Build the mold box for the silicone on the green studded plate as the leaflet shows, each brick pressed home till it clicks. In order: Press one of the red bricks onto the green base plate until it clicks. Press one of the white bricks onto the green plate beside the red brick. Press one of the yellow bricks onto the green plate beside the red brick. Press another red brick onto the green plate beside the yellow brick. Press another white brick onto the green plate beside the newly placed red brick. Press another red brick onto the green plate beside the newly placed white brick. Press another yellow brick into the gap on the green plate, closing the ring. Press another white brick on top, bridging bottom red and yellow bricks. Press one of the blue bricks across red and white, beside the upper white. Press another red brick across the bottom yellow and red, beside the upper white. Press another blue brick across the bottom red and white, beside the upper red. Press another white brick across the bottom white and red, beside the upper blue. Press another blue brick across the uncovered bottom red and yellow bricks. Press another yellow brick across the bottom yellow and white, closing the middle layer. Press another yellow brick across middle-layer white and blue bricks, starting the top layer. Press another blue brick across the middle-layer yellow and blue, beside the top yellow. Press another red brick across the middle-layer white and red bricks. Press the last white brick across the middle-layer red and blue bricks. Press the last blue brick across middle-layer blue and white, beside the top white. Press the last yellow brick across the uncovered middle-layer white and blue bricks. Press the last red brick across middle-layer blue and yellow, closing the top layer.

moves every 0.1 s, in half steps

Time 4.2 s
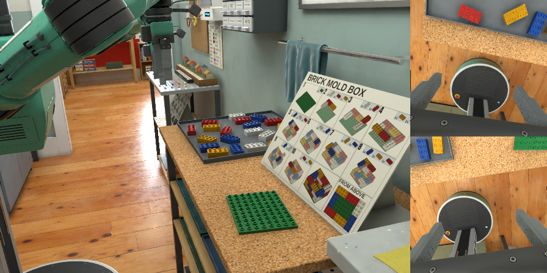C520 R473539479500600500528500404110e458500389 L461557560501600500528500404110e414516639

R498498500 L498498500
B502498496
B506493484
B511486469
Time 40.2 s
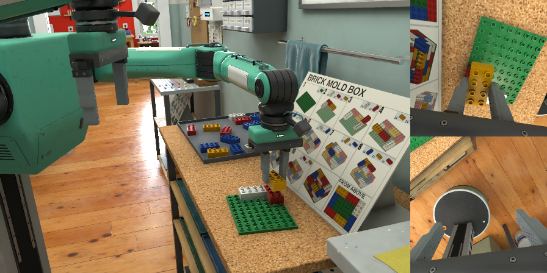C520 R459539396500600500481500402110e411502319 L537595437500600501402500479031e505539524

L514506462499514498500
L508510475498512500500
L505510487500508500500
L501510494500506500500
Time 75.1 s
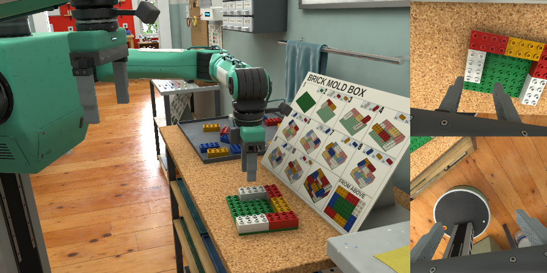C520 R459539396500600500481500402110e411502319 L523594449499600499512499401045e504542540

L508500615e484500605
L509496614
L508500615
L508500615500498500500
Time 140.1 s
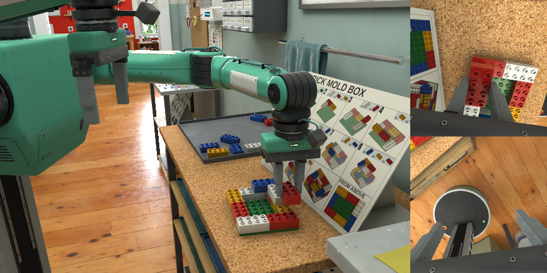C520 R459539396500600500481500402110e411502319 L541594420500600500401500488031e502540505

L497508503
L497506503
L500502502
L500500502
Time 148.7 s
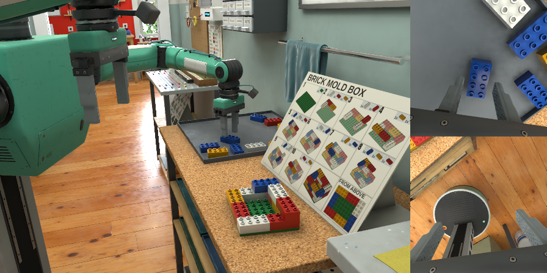C520 R459539396500600500481500402110e411503319 L519604548500600500431500428045e457542617

L498524500
L498516500
L498506500
hold
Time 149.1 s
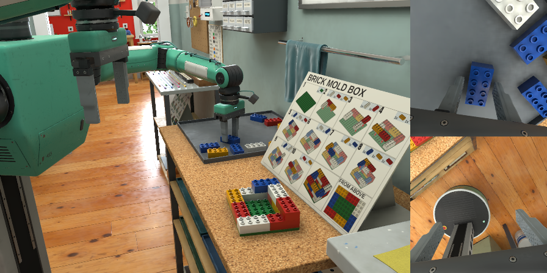C520 R459539396500600500481500402110e411503319 L519608548500600500431500427045e457543616

hold
L498498500500500500460
L498498500500500500460
L498498500500500500462
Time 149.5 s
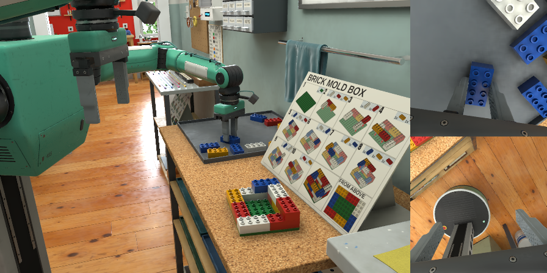C520 R459539396500600500481500402110e411503319 L519608548500600500431500427031e457543616

hold
L498496500
L498478500
L498460500
L500448494
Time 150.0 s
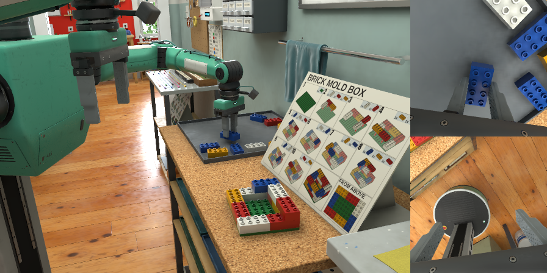C520 R459539396500600500481500402110e411503319 L519603548500600500431500427031e457542617

L500446484
L501452463500494500500
L503464445500488500500e542488473
L504476425502484500500
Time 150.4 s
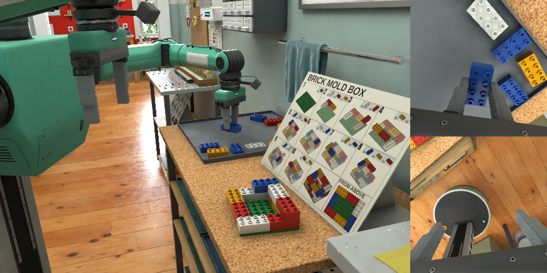C520 R459539396500600500481500402110e411503319 L520594539500600500436500424031e462540614

L504482408502482500500
L505488396500482500500
L507492390499482498500
L505494388500482498500
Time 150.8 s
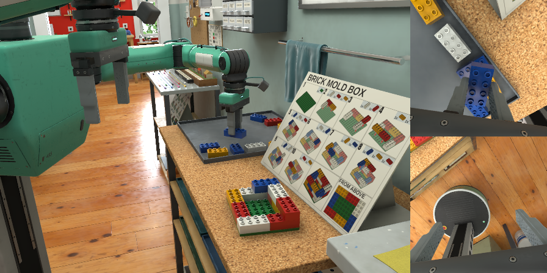C520 R459539396500600500481500402110e411503319 L521592517500600500446500416031e476540601

L505494388500482500500
L505494388500482500500e568496410
L505494388498482500500
L507492388499482498500
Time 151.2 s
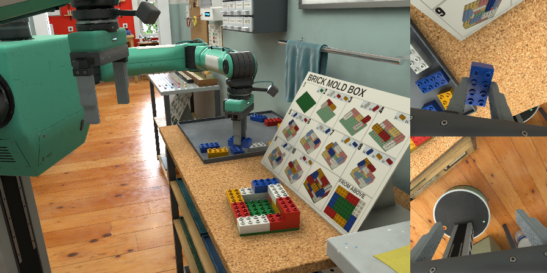C520 R459539396500600500481500402110e411503319 L523591493499600500458500409031e491540583

L507494390500480498500
L507494390500480498500
L505494388498482500500e538498398
L505494388498482500500e532494395
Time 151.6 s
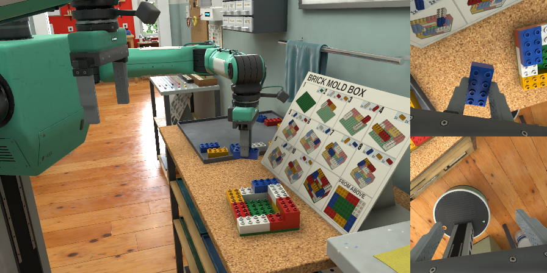C520 R459539396500600500481500402110e411502319 L525590469499600500471500404031e500541562

L505494390499482498500
L507498390499482498500
L507496388498482500500
L507498390500482500500
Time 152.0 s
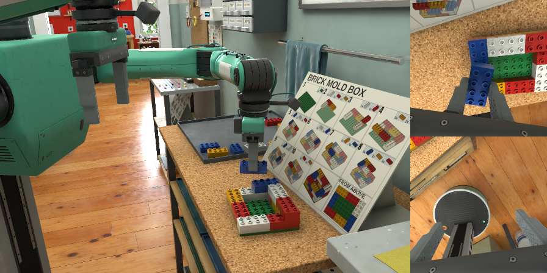C520 R459539396500600500481500402110e411502319 L526590446499600500485500401031e505540539

L506498392500482498500e501492389
Re504500501 L506498401499480498500
L506498411499480498500
L506500427499482498500
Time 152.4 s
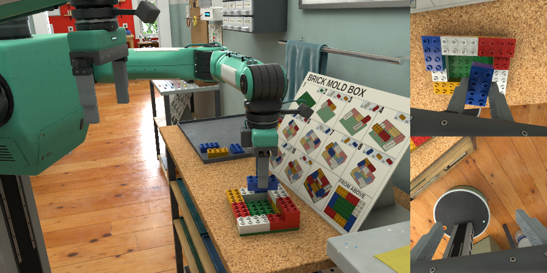C520 R459539396500600500481500402110e411502319 L528590425500600501499501400031e504538517

L504508443499482498500
L504506460498484500500
L501508471498486500500
L500510484498490500500
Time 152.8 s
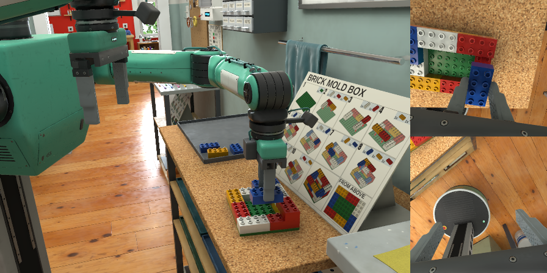C520 R459539396500600500481500402110e411502319 L529592416500600500510500400031e502539506

L500508492
L499508498500498500500
L498508501
L499508504
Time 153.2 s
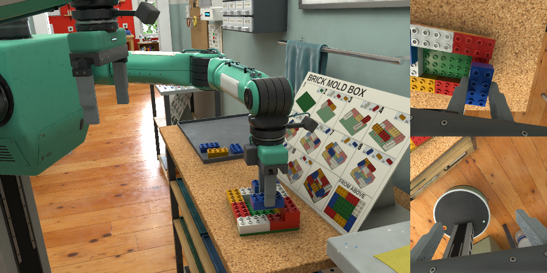C520 R459539396500600500481500402110e411502319 L529594415500600500511500401031e501541504

L499504504
L500502502
L498502501
hold
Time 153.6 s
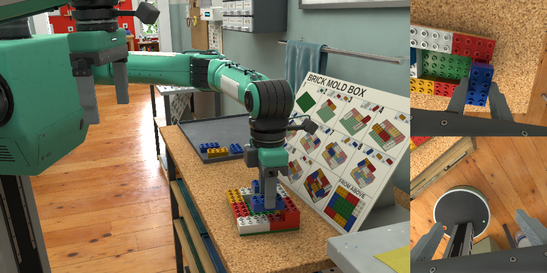C520 R459539396500600500481500402110e411502319 L529596415500600500511500401031e501541504

hold
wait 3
L499498506
hold
hold
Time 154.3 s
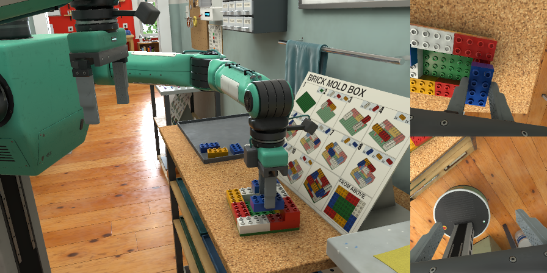C520 R459539396500600500481500402110e411502319 L529596416500600500511500401031e501541505

hold
L498508501
L500518502498500500500
L501522502
L503520503
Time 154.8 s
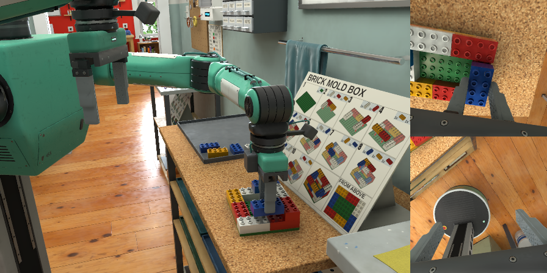C520 R459539396500600500481500402110e411502319 L529598416500600500511500401031e501543505

L501516502
L500514502
L498518501
L497522503
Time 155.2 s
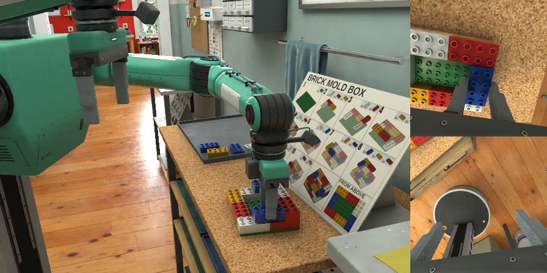C520 R459539396500600500481500402110e411502319 L529602416500600499512499401031e501545505

L497530503
L497538503
L497536503
L497534503
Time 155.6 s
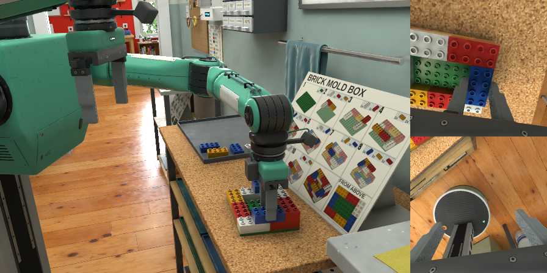C520 R458539396500600500481500402110e411502319 L529603416501600499512499401031e501546505

L497520503
L497508503
L497504503
hold
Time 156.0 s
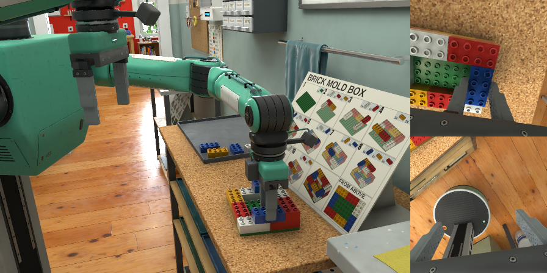C520 R459539396500600500481500402110e411503319 L529603416500600499512499401031e501546505

hold
hold
L498498501500500500500
hold
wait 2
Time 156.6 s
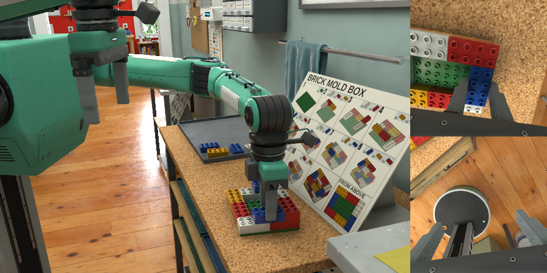C520 R459539396500600500481500402110e411502319 L529603416500600499512499401031e501546505

L499498504500500500514
hold
hold
hold
L498496501
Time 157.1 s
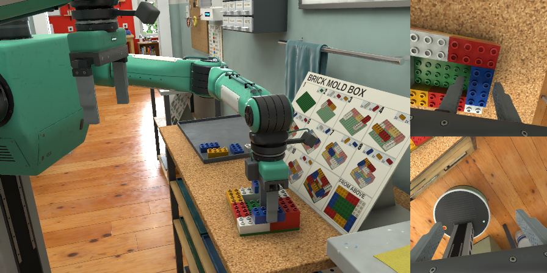C520 R459539396500600500481500402110e411502319 L529603416500600499512499401045e501546506

L498486501
L498470501500500502500
L498458508
L498452516
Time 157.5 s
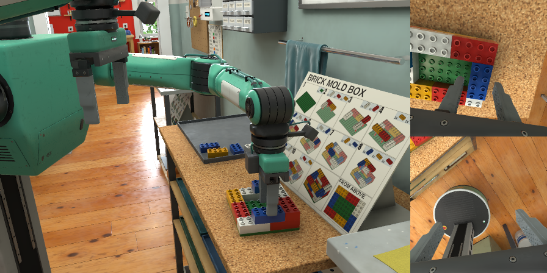C520 R459539396500600500481500402110e411502319 L529598416500600499512499401045e502544506

L500456533500498500500
L501464552
L502478573500498500500
L502486589500496500500e513494580
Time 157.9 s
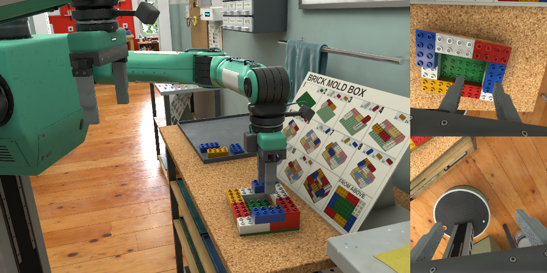C520 R459539396500600500481500402110e411502319 L530591426500600499513499401045e504541516

L502492601e510494593
L502496608502498500500
L502498610502496500500
L503498610
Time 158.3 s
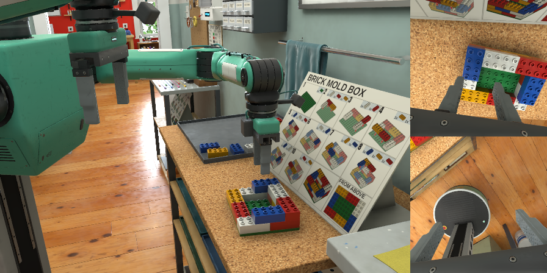C520 R459539396500600500481500402110e411502319 L531590447501600499515499401045e505541537

L503500610500496502500
L503500610e482502597
L503498610501496502500e479494592
L503498610
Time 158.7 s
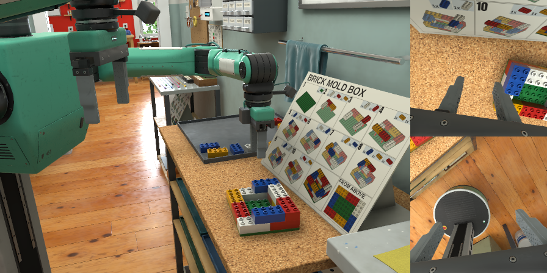C520 R459539396500600500481500402110e411502319 L532590470500600499518499402045e501541559

L503502610502496500500
L504502608
L502508608500496500500
L502510608e457500580
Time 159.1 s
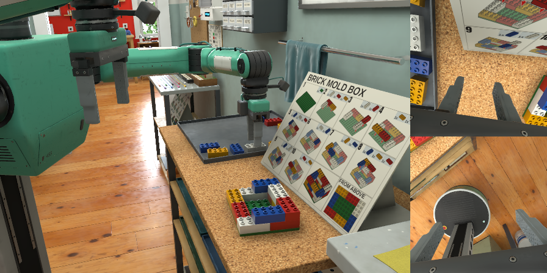C520 R459539396500600500481500402110e411503319 L532591490500600500520500402045e493542578

L503514604500496500500
L503516596
L502518585502496500500
L502516573
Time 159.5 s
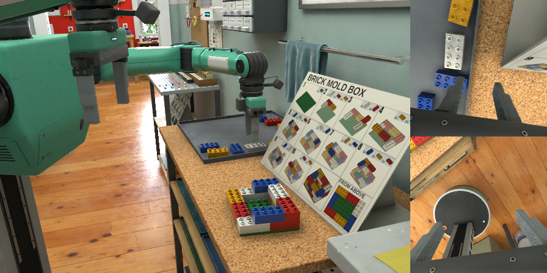C520 R459539396500600500481500402110e411503319 L533594513500600500522500403045e484543592

L502516556
L500514543500498500500
L499510531500496500500
L500506518
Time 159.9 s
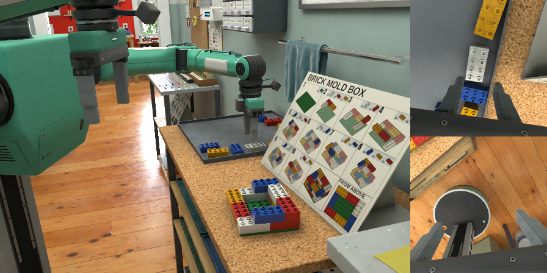C520 R459539396500600500481500402110e411503319 L534598523500600500524500403045e479544599

hold
L498500501
hold
hold
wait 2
